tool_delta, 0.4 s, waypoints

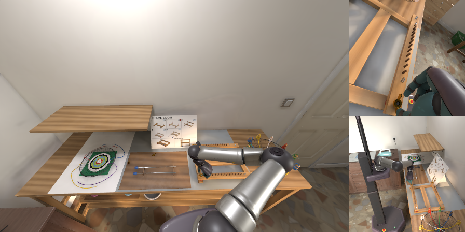R 190 779 396, -17 98 4, 96 18 -21, 13, tips 15 27 124, 15 67 125, 6 43 74, -10 40 66, -21 39 60. Base. Camera 888, 0 60 80, 100 0 0

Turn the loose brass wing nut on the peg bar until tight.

R500502514499479386501t500500500i500500500m500500500r500500500l500500500 B500500500
